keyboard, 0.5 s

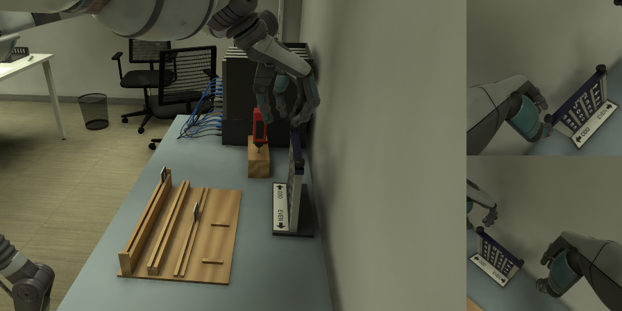R 100 288 717, -1 100 0, 100 1 6, 34, tips 21 31 153, 30 85 155, 6 85 154. L 173 393 994, 0 100 0, -94 0 33, 34, tips 21 -31 153, 29 -85 155, 5 -85 155. Base. Camera 1433, 0 47 88, 100 0 0

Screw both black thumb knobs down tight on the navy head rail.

R> d45 f75 w53 x1 L> d3 f1 s1 q6
